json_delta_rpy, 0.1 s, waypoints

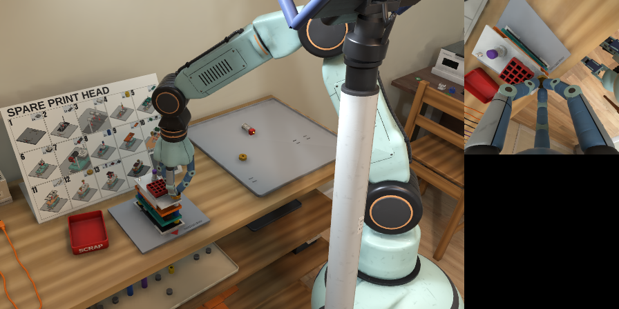R 364 268 131, 0 -1 -100, -98 -22 0, 8, tips 0 -13 148, 9 6 148, -10 7 148. Base. Camera -354 725 826, 61 -54 -57, -63 -77 6

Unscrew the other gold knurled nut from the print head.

{"arm": {"position": {"x": 0.3, "y": 0.0, "z": -0.5}, "rotation": {"roll": 0.0, "pitch": 0.0, "yaw": -15.4}, "grip": 0.04, "thumb": {"thumb_x": 0.0, "thumb_y": 2.3, "thumb_z": -1.1}, "index": {"index_x": -0.4, "index_y": -0.9, "index_z": -0.6}, "middle": {"middle_x": 0.7, "middle_y": -1.8, "middle_z": -0.7}}, "base": {"forward": 0.1, "left": -0.8, "turn_left": 0.0}}
